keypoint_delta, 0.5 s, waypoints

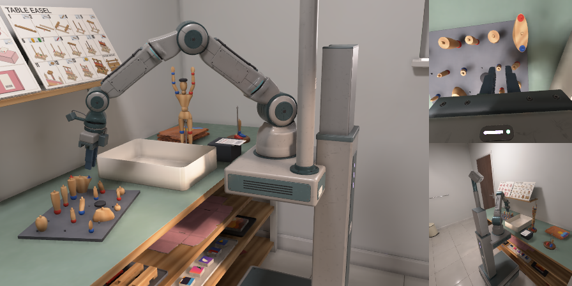R -426 431 1306, -23 97 4, 16 -1 99, 18. Base. Camera 564, -1 27 96, 100 3 0

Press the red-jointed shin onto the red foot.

R424527449498499499499499499 B500500500
